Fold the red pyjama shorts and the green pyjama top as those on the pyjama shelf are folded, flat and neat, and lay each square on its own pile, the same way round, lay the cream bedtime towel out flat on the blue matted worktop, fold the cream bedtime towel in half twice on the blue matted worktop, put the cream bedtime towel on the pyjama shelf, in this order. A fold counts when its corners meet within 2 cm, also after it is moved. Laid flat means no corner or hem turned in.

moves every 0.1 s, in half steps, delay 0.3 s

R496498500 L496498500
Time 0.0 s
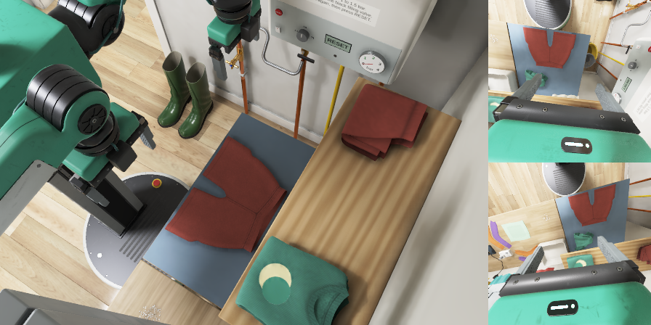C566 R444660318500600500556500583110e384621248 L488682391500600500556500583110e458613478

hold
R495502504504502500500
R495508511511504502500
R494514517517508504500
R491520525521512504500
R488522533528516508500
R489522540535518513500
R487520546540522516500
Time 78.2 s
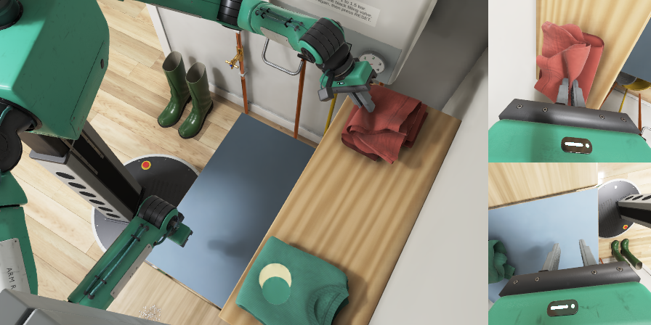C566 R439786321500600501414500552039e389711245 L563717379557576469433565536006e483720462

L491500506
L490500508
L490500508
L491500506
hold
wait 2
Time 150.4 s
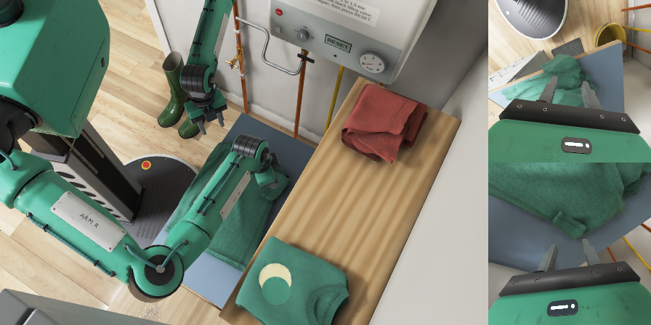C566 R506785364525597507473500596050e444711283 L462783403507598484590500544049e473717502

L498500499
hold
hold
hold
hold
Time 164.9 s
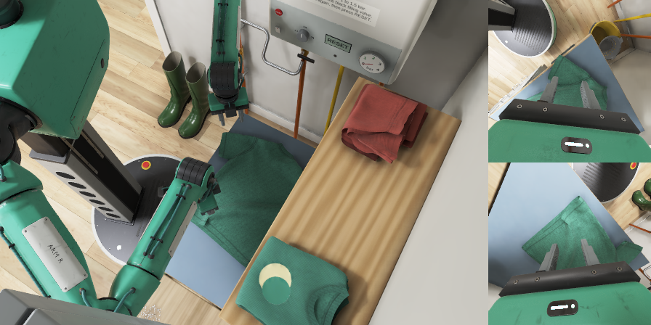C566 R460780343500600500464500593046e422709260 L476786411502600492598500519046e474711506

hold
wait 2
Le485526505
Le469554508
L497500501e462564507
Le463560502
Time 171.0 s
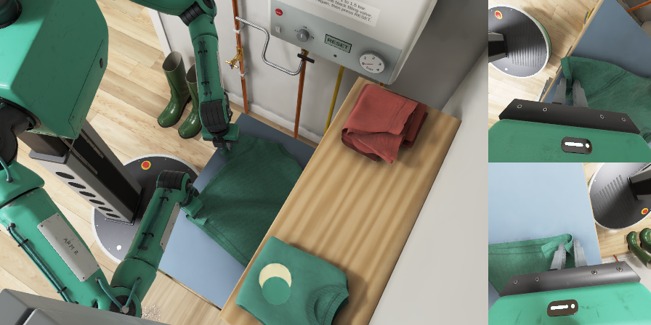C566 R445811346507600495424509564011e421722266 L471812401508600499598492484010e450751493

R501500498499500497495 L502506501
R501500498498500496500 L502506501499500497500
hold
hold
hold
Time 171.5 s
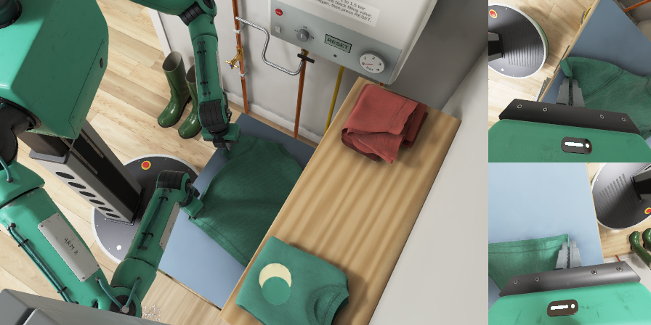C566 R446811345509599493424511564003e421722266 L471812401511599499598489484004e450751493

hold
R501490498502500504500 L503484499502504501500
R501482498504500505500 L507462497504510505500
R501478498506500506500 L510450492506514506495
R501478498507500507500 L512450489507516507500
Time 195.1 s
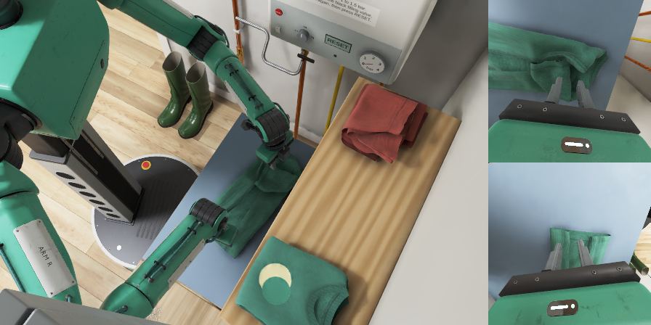C566 R469794321503600499409503542031e418699254 L510797382507600494567500574030e457753463

L491524506502500501500
L493534507502500501500
L494538506
L494534506
L494526506500500500500
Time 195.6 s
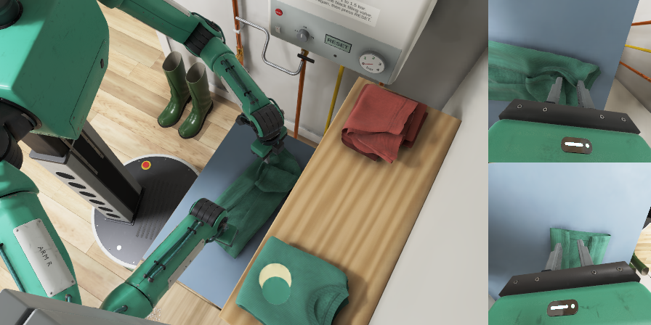C566 R469794321503600499409503542031e418699254 L506801387505600496565500576030e454755468

L494518506502500501500
L493502503
L491484499498500499503
L490466496
L489452495
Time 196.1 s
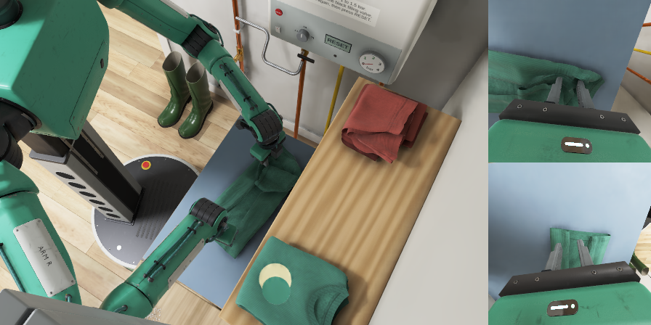C566 R469794321503600499409503542031e418699254 L505809388504600497566499575030e452756468

L488438492e517488499
L488436490498500499500
L492458495
L496484500
hold
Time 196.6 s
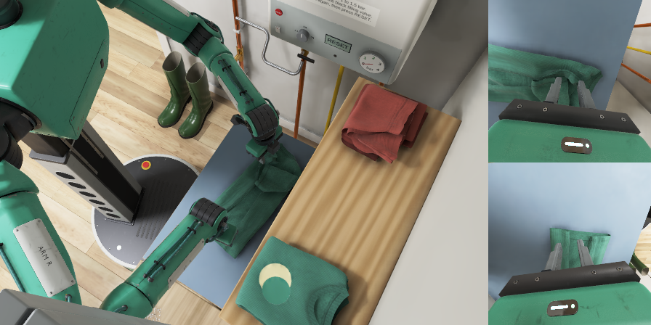C566 R469794321503600499409503542031e418699254 L503798386505600496566500575033e453755469

hold
L499498502 B500501500
B504509500
B510522500
B515533500
B515534500
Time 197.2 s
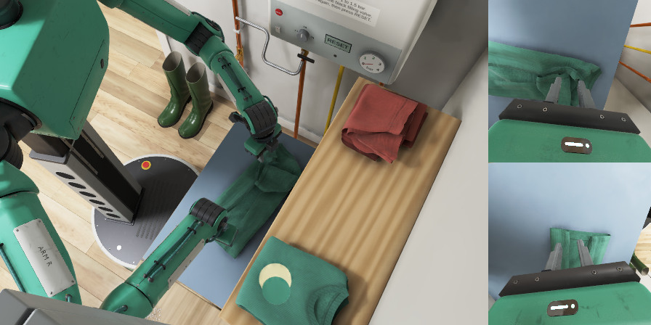C566 R469794321503600499409503542031e419699255 L502794386505600496566500575033e455755470

B512526500
hold
hold
hold
hold
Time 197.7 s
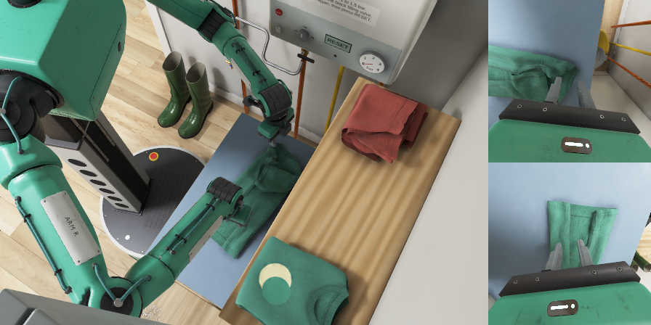C566 R479794336503600498409503542031e428699267 L513795400505600495566501576033e463755482

hold
hold
hold
hold
hold
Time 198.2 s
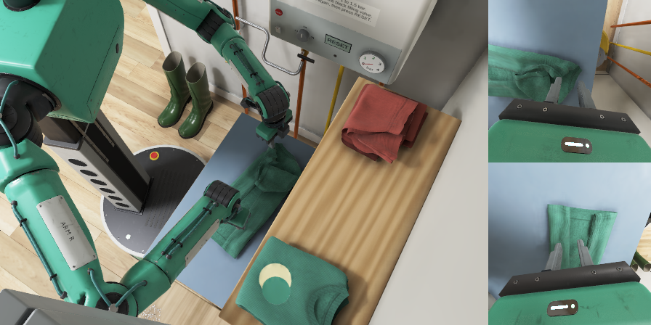C566 R478794334503600499409503542031e428699267 L511794398505600496566500575033e464755482

hold
R500494493500486500500 L481492488498500499503
R503490488499474502503 L464486475497500498504
R504486483499468502500 L453484465496500495500
R502488482499468502504 L453486463
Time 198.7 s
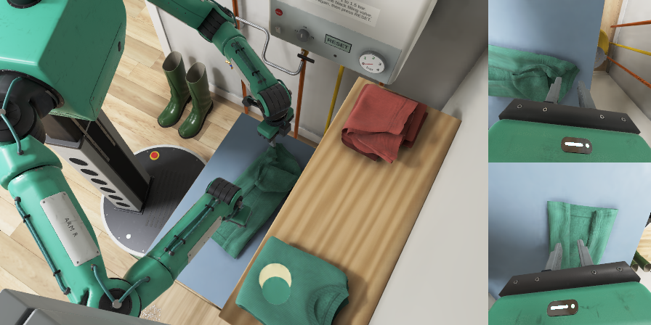C566 R478794334503600499409503542031e428699267 L511794398505600495566500575033e464755482

R500490481501468503500 L453488463498500496500
R499492483502468501500 L452490460498500496504
R499492483500470500500 L453492458496500495500
R500494486499470502503 L454492457
R499494487499468502500 L450492456497500498500
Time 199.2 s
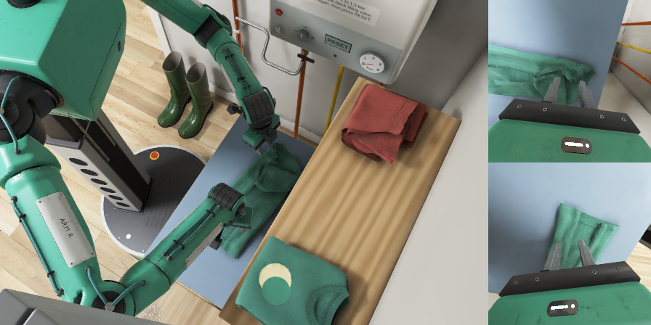C566 R479792329502600500401502513035e425695264 L499791388509599493566500575041e460758475

R496496488499468502500 L451494454495500497503
R496496488500468500500e499488497 L449496453496500495500
R496496488500468500503 L448498451498500496500
R493498488501470503500 L450498449
R492500490504470505500 L451500447
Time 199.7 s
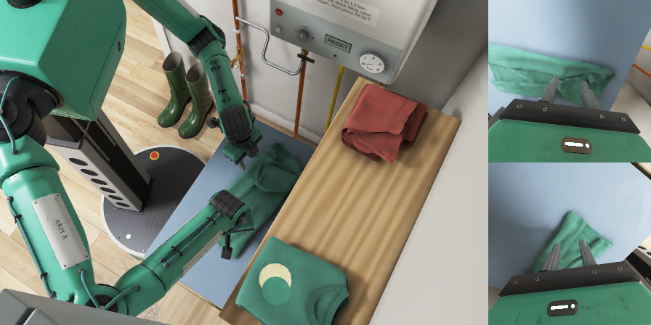C566 R479791325501600500401501486038e424693263 L488789377512599490565500576044e456761469

R494500491507468504500 L447502445
R494502491505468503500 L447504442
R492504490505470503500 L445504441
R492504490505470503504 L444506438e482494443
R492506490505470503500 L444508436500500500500
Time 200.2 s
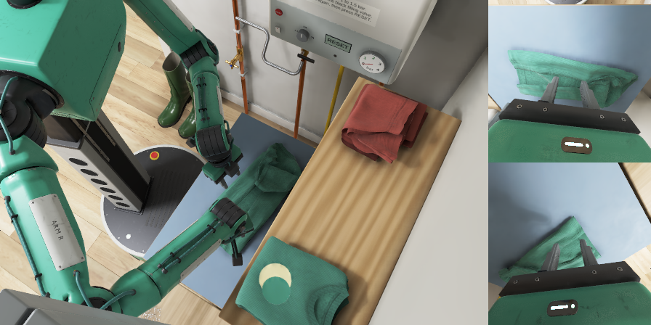C566 R478791321498600503409499458041e422691262 L475790362513599489565500576044e451762456

R493506493505470503500 L447508438e492484442
R495504497503482502500 L464506463e525474468
Le555466495
L501500506e565462506
L503498507e564460503
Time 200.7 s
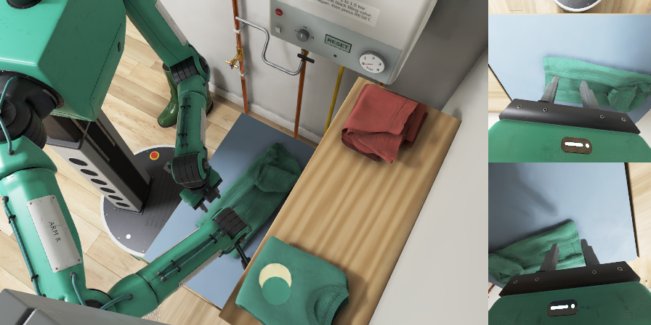C566 R476793318493600507425499434045e421691261 L460792345513599490565499576044e446761441

Le562456499
R497498501500498500500 L496498500e554456494
R495502497502488501500 L478504474e519468470
R492506495503478502500 L459510453e483486444
R493504496503482502500 L464506460e477496454
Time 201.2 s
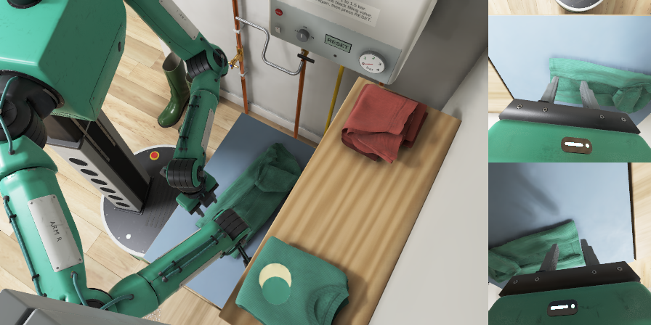C566 R476793318493600507426499432045e421691261 L459793343513599489565499576044e464749441

R496500500502492501500 L484500485500500500500e490498479
L497498501
hold
hold
hold
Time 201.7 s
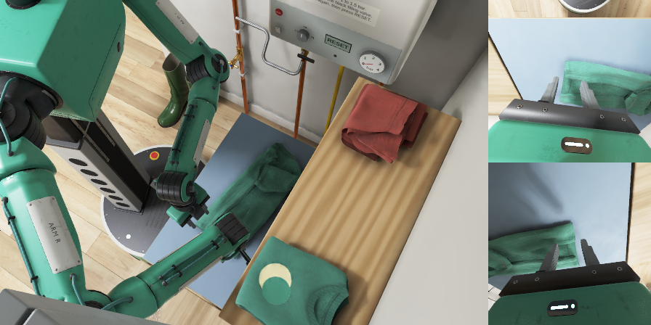C566 R475794317491599508435500424045e421691261 L453794335513599490565499576044e461747433

L531498527502500501500
L564498552502500501496
L580500565501500503500
L575500564
L569500558502500501497
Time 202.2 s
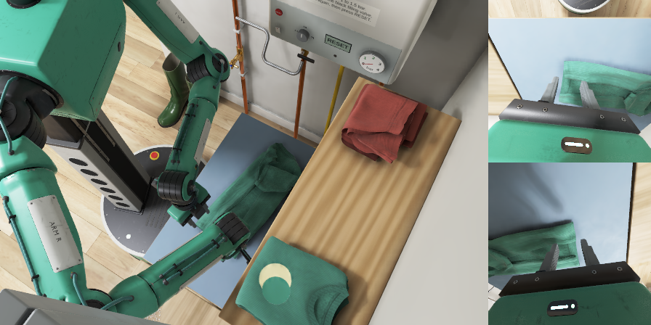C566 R475794317491599508435500424045e421691261 L455794337512599490565499576044e462747435

L564500552502500501495e532486546
L560500548502500501500
L558500547502500501497
L556500545
L553500543501498503497
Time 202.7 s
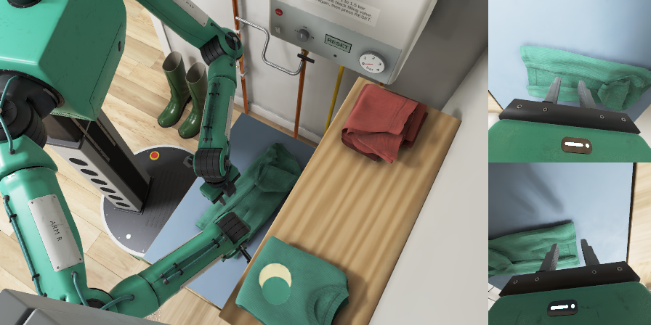C566 R475794317491599508435500424045e421691261 L475795353511599491565500576035e471745451

L549502538
L544502535502500501497
L540502530
L537504528502500501500
L536506525
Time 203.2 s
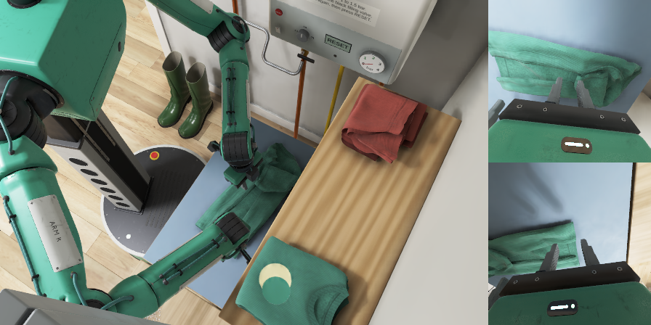C566 R475794317491599508435500424045e421691261 L490795364509599492565500576029e476743461

L534510524501500503500
L531516522503500502500
L528520520503500502497
L522520514
L514522511501500503500
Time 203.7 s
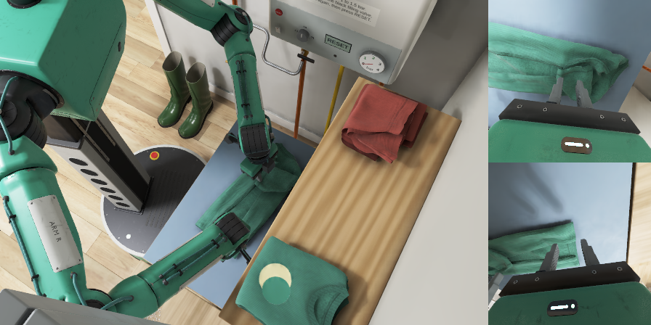C566 R475794317491599508435500424045e421691261 L501797371507600493565500576026e478741466

L505522508
L500522504
L497522505e499502494
L497522505
L497516505
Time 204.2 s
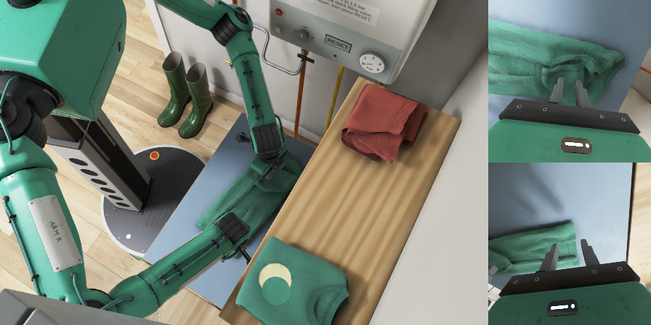C566 R475794317491599508435500424045e421691261 L506804374505600495565500576023e478742466

L497512505
L496504507
L494500510
L491498511
L491498513
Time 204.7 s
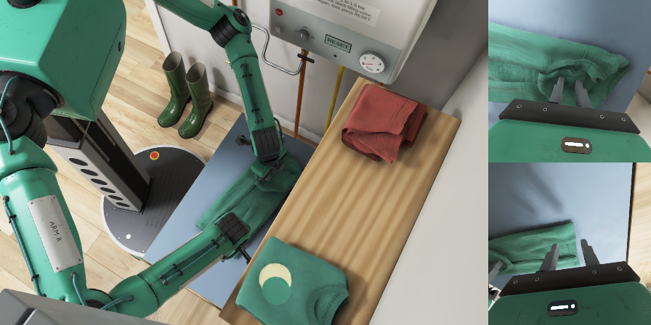C566 R475794317491599508435500424045e421691261 L506809374505600495565500576023e477742466

L490498515
L490498515
L490500515
L489498514
L490498512
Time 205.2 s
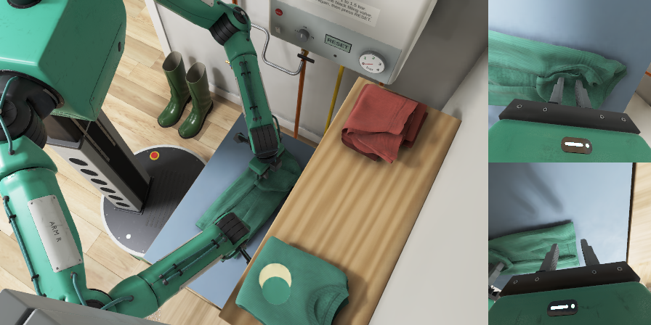C566 R475794317491599508435500424045e421691261 L504809377505600495565500576023e477743469

L492496509500500500503
L493488507500500500503
L494478506
L495466504
L491460499500500500504
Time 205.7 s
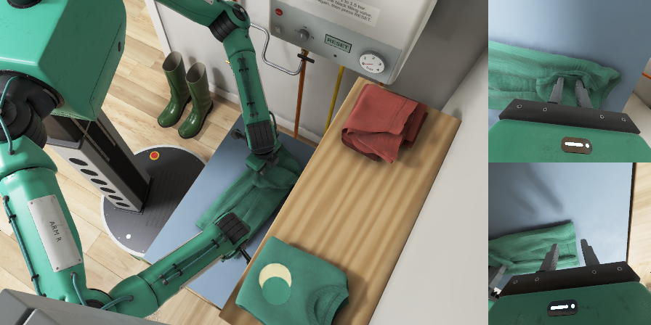C566 R475794317491599508435500424045e421691261 L502809380505600495565500576026e476744472

L484458492499500497500
L472462484496500495504
L456464472494500494500
L449466465496500495500e501500477
L466478476
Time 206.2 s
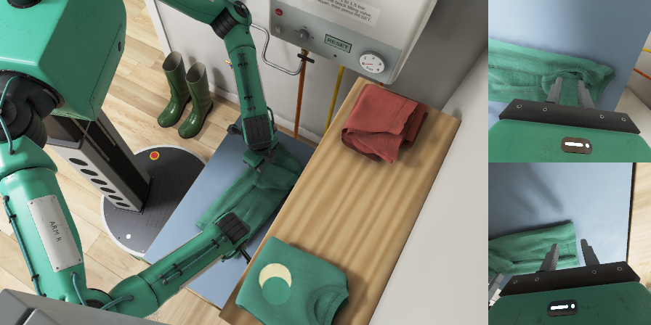C566 R475794317491599508435500424045e421691261 L500801380506600495565500576030e477742473

L488492492
hold
hold
L498498503498500499500
hold
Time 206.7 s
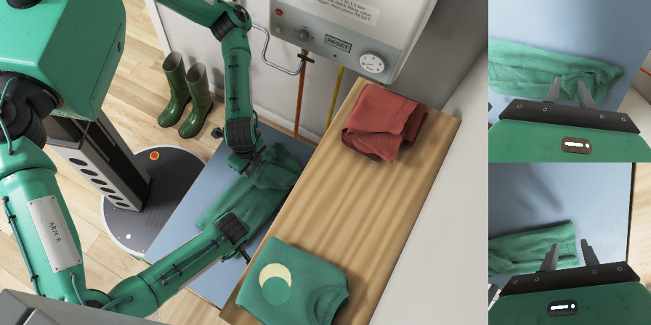C566 R475794317491599508435500424045e421691261 L491794373509599493565499576034e477742470

L481498485500500500503
R497500501501500498500 L451498454501500498500
R497502501 L429498433501500498503
R497502501501500498500 L423498427499500497500
R499502502501500498500 L429498433500500496503
